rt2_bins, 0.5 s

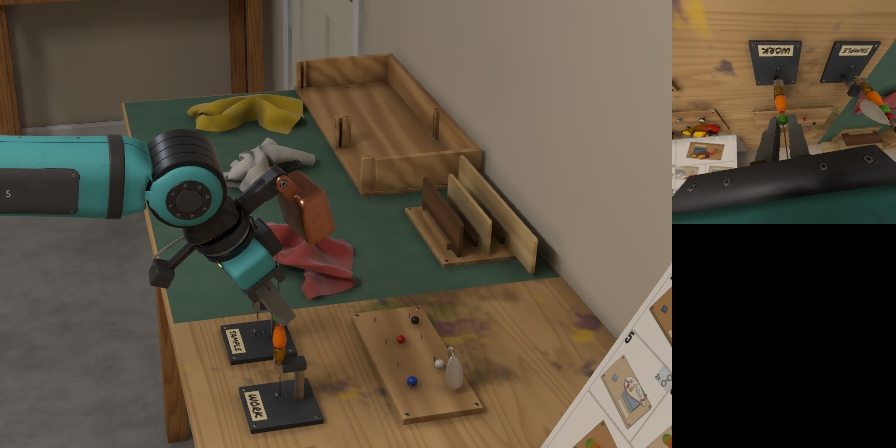R 512 181 142, 42 26 -87, -53 85 0, 13. Camera 643 -936 826, -5 89 -45, 100 6 1

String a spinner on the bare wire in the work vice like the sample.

0 128 128 128 128 128 128 236
